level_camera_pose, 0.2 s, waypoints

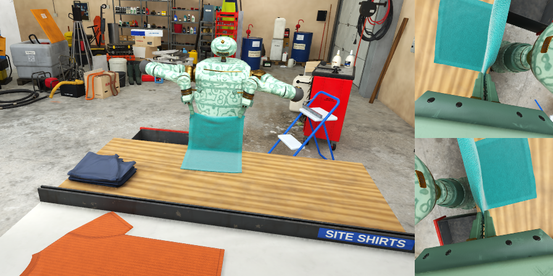R -72 616 1794, 26 97 -1, -13 2 -99, 4. L 223 615 1757, -26 97 4, 12 -1 99, 4. Base. Camera 1697, 1 40 92, 100 -3 0
R482654699526597499487502401004 L556654689474597504512499599004 B500500500

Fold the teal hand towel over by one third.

R482661704527596510488513402003 L556660695475596515511488599002
